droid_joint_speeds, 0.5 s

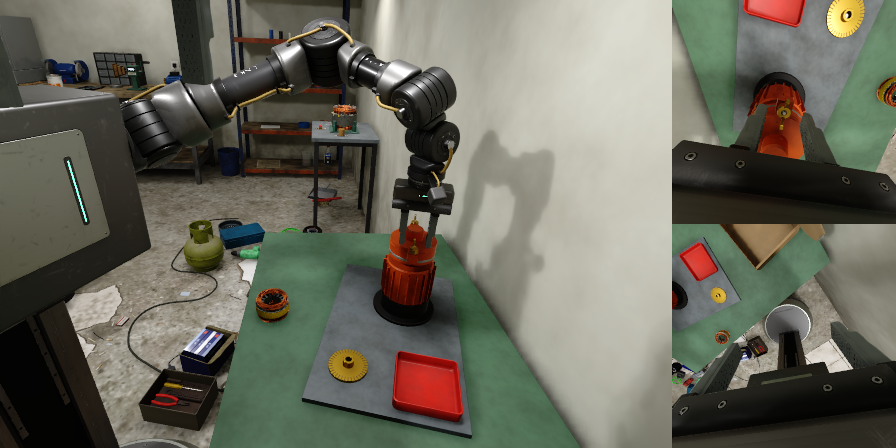R joints 167 -6 -147 82 -25 83 -171, 453 -65 1354, 0 0 -100, 0 -100 0, 110. L joints 124 42 -137 85 -70 26 48, 557 448 1016, 0 1 -100, -98 -19 0, 42. Torso joints 720. Base. Camera 647 -216 1372, -33 83 -45, 92 39 4

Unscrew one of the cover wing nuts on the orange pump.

[0.00, 0.00, 0.00, 0.00, 0.00, 0.00, 0.00, 0.00, -0.08, 0.03, 0.10, -0.01, -0.05, -0.07, -0.02, 0.69, 0.000, 0.000, 0.000, 0.000]
